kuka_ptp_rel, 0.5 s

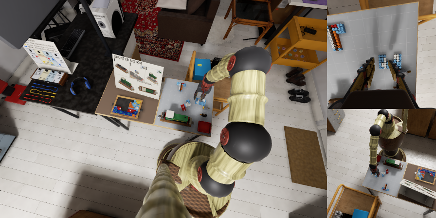R joints -12 32 38 85 1 25 5, 579 116 60, 0 1 -100, 11 -99 -1, 45. Torso joints 339. Base. Camera 31 214 1004, 33 14 -93, 38 -92 0

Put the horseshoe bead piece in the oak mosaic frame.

PTP_REL {A1 0.34, A2 0.44, A3 0.04, A4 -0.33, A5 -0.01, A6 -0.15, A7 -0.33}
